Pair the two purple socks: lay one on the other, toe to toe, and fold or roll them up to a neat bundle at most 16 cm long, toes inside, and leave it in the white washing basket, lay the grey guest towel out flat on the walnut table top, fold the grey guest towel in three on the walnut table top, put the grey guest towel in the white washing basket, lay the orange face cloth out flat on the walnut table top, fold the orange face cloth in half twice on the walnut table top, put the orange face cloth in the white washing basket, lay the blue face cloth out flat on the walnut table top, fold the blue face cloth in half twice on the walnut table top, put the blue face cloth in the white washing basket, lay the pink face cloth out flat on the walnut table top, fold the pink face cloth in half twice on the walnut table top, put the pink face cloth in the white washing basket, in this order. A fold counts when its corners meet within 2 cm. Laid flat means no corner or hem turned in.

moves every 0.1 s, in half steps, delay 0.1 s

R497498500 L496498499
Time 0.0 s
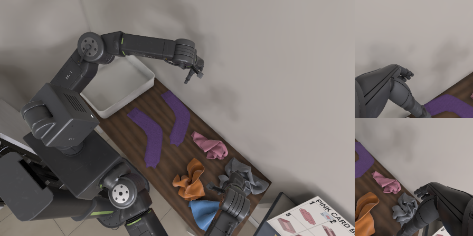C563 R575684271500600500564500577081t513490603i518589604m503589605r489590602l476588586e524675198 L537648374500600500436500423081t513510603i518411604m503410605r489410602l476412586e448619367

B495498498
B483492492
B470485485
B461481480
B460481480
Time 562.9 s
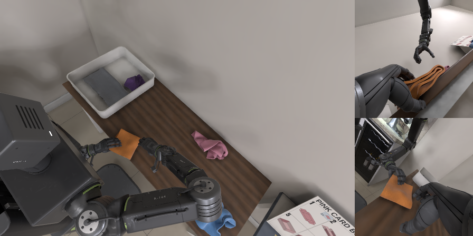C563 R490732316484598513424479561064t513501604i517578605m504578605r490578602l477579590e540641254 L449756325584547526455588486045t513489605i518432605m503432605r489434602l477432592e353713348

Rl500501500 L490496497t500498500m500501500r500504500l500503500
L490494497t500493499i500504500m500503500r500504500l500504500
L492496497t500497500m500505500r500502500l500502500
L494496498t500496500m500502500r500503500l500503500
Lt500501500m500502500r500499500l500499500
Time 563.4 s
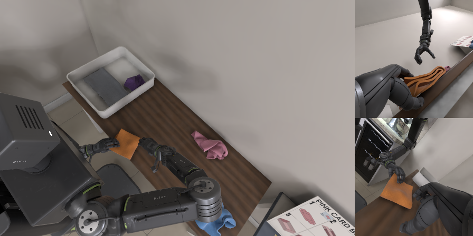C563 R490732316484598513424479561064t513501604i517578605m504578605r490578602l477578590e540641254 L447755324584547526455588486034t513483604i518437605m503436605r489439602l477437592e352712348

hold
hold
Lt500497500i500502500r500504500l500504500
L497498498t500492499i500504499m500502499r500505500l500505500
Lt500499500i500501500m500501500r500499500l500500499
Lt500497500i500502500m500502500r500503500l500503500
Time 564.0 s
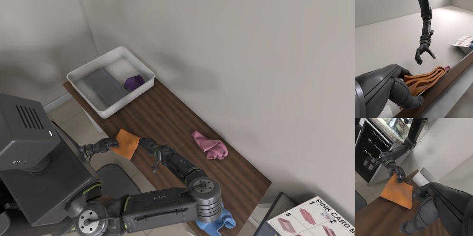C563 R490732316484598513424479561064t513501604i517578605m504578605r490578602l477578590e540641254 L447755324584547526455588486029t513480604i518439605m503438605r489440602l477438591e351712348

Lt500494499i500504500m500503500r500504500l500504500
Lt500495499
Lt500498500r500504500l500503500
Lm500501500l500503500
Lt500501500r500503500
Lt500501500m500501500
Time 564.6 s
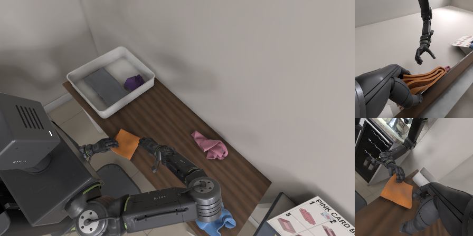C563 R490732316484598513424479561064t513501604i517578605m504578605r490578602l477578590e540641254 L447755324584547526455588486022t513477604i518443605m503442605r489446603l477445592e351712348

hold
Lt500502500i500499500m500499500r500497500l500497500
Lt500504500i500497500m500498500r500494499l500493500
Li500497500m500498500r500493499l500493500
Lt500498500i500501500m500501500r500502500l500502500
Lt500490499i500505500m500503500r500505500l500506500
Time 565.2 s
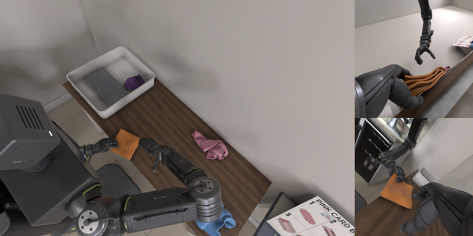C563 R490732316484598513424479561064t513501604i517578605m504578605r490578602l477578590e540641254 L447755324584547526455588486025t513479604i518442605m503441605r489443602l476441592e351712348

Lt501485497i500508499m500504499
Lt501487496i500507498m500504499r500503500
Lt501490497i500507498m500503499r500503500l500502500
hold
Lm500502500r500503500
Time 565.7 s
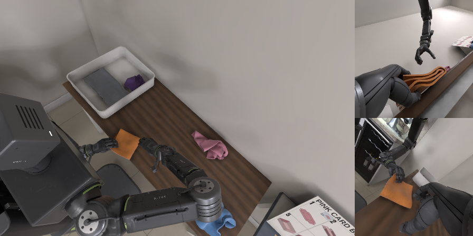C563 R490732316484598513424479561064t513501604i517578605m504578605r490578602l477578590e540641254 L447755324584547526455588486011t513470602i518446604m503445604r489446603l476446592e351712348

L498498499l500501500
Lt501492498i499506499m500502500r501503499
Ll500501500
Li500507499m500502500r500503499l500502500
L497500498t501491497m500503499r500504500
Li500508498
Lt501490497l501501500
Lr500504499
Lm500503500l500501500
Li499508498l500501500
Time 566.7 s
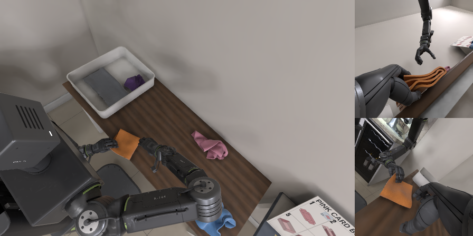C563 R490732316484598513424479561064t513501604i517578605m504578605r490578602l477578590e540641254 L447755324584547526455588486009t514470603i518447605m503448605r489449603l477451592e351712349

Lt501489496l500501500
Li500509497m500503499r501504499l500501500
Ll500501500
hold
Lr500504499
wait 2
R503498492500502500500e504508481 L503496500
R510496487502504501500 L504492501500500503500
R518494479502506501500 L512484504499500504500
R527490471502508501500e506508439 L518478506498500509500
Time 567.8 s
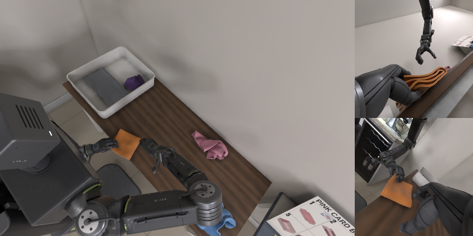C563 R492732315484598514425478563064t513501604i517578605m504578605r490578602l477578590e541642249 L448753325584548526454588486009t514469603i518447605m503449605r489450603l477451592e351711349

R534488465500510503500e505510424 L526472509497500510500
R538486463502512504500e502512414 L529470512497500510500
R538486463502512504500e497514418 L532466517496500512500
R538484466503514502500e493510420 L534464521496500512500
R538482466503514502500e488514423 L537462523496500515500
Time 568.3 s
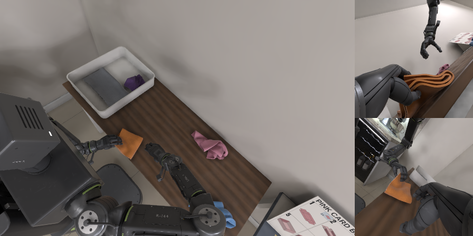C563 R501729306483597518433475570064t513501604i517578605m504578605r490578602l477578590e541644231 L455746329578557524445582483009t514469603i518447605m503449605r489451603l477451592e351709352

R540480467503514502500e485512421 L541460529496500515500
R541480469503514502500e482514421 L545456534495500516500
R542480471503516502500e480512427 L549454537495500516500
R541478473503516502500e476516432 L550452540494500518500
R538478476503516502500e475516436 L550450543494500518500
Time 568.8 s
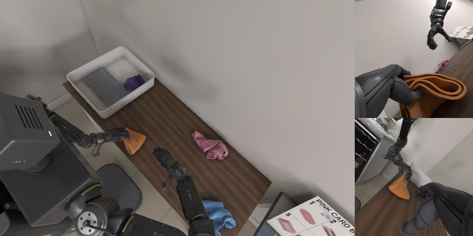C563 R509724301483596522441472576064t513501604i517578605m504578605r490578602l477578590e537647214 L465738336571567522436574480009t514469603i518447605m503449604r489451603l477451592e354708356

R536478479503516502500e475522441 L546446545494500518500
R532478481503516502500e474522448 L543442545495500516500
R530478483503514502500e475524451 L541440549495502516500
R526478485503514502500e475522456 L540438550494502518500
R527478488505514504500e478520463 L539434552494502518500i499508498
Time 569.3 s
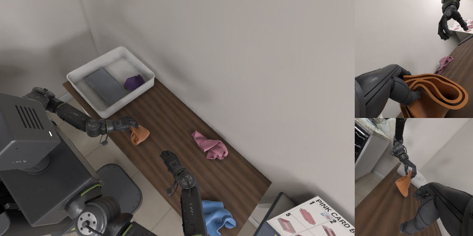C563 R517720297484595527451469581064t513501604i517578605m504578605r490578602l477578590e531652202 L475726346561577519426564478009t514470603i518448605m503449604r489451603l477451592e363704368

R523480490505514504500e479516469 L535430549494504518500
R522480491504512501500 L532430547495504516500t500488496
R516482495504510501500 L527430543496504515500
R514482498503510500500 L517430543496504515500i500508498l500501500
R512484501502508501500 L508428546496506512500m500502500r500502499
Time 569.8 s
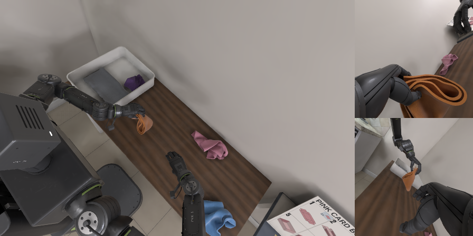C563 R523715295485594531459465585064t513501604i517578605m504578605r490578602l477578590e527655196 L482710358550585514417552478009t514471604i518449605m503450604r489452603l477452592e373693380

R510486503502508501500 L493426552496508512500
R510486503502506501500 L480424560497508510500t500486495i499508497m500503499
R509488504503506500500 L467426567498508509500r501502500
R508488503 L458430571498508509500
R506490502500504500500 L454444573498508509500
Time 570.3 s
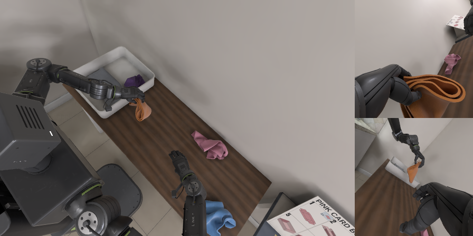C563 R525713296486593533463464586064t513501604i517578605m504578605r490578602l477578590e526655195 L478696370545589510413546482009t514471604i517449605m503450604r489452603l477452592e366674386

R506490502500504500500 L454456573497510508500
R506492502502506501500 L455472576498510506500
R505492504 L455484579498508506500
R504494501502504501500 L452492584498508506500
R503494500503504500500 L449494587498508506500
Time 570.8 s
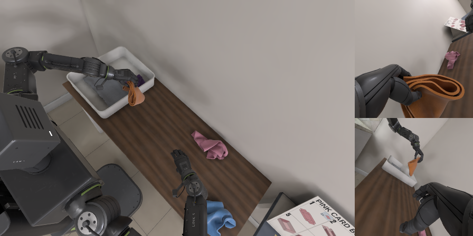C563 R527711297486593534467463587064t513501604i517578605m504578605r490578602l477578590e526655195 L467690390540592505409540489008t514471604i517449605m503451604r490453603l477452592e354663383

R503494500 L446496587499508504500
L448496586501508506500
R501496498500502500500 L451496578502508504500
L457498570500508503500
R500498500500502500500 L463506559499508502500
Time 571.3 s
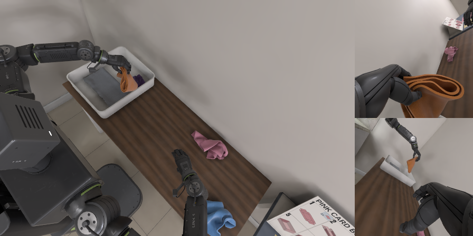C563 R527711297487593535468463587064t513501604i517578605m504578605r490578602l477578590e526656194 L456689408537593503408538494008t515471604i517450605m503451604r490453603l477452592e349659380

L470514550500508500500
L475530539
L480540533502504501500
L486538522
L490528513502502501500
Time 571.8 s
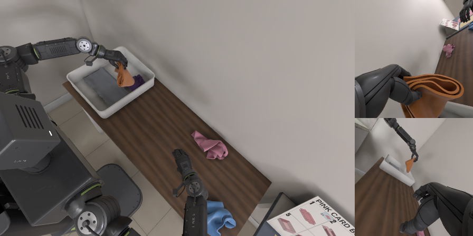C563 R527711298487593535468463587064t513501604i517578605m504578605r490578602l477578590e526656194 L451696416537593501407537498008t515471604i517450605m503451604r490453603l477452592e349661380

hold
L497504500
L498500499
hold
hold
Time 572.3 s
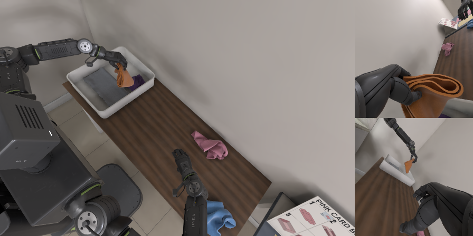C563 R527711297487593535468463587064t513501604i517578605m504578605r490578602l477578590e526656194 L451697416537593501407537498008t515471604i517450605m503451604r490453603l477452592e349661380

hold
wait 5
L488500499500502503500
L476500499500502507500
L453502499499500514500
L436506499499500522500
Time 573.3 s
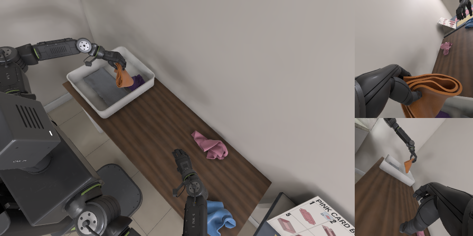C563 R527711298487593535468463587064t513501604i517578605m504578605r490578602l477578590e526656194 L447698417534594501406534499008t515471604i517450605m503451604r490453603l477452592e348660379

L423510499499500527500
L417512500499500532500
L416514499500500533500
L414516498499500534500
L415520496499500534500
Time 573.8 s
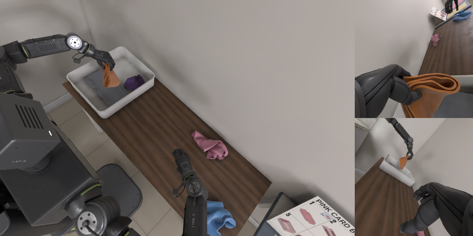C563 R527711297487593535468463587064t513501604i517578605m504578605r490578602l477578590e526656195 L427702416509600501400509498008t515471604i517450605m503451604r490453603l477452592e341655375

L416522494499500534500
L418526496499500534500
L419528494499500534500
L422532494499500534500
L428532493499500534500
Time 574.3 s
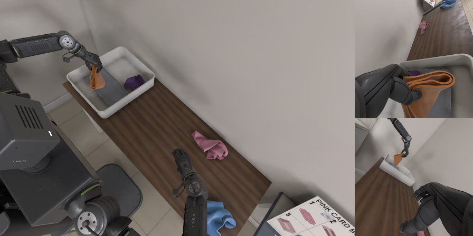C563 R527711297487593535468463587064t513501604i517578605m504578605r490578602l477578590e526655195 L408708416484599500401484498008t514471604i517450605m503451604r490453603l477452592e336651371

L442526494498500529500
L459518494500500520500
L478510496
L490504497501502506500
hold
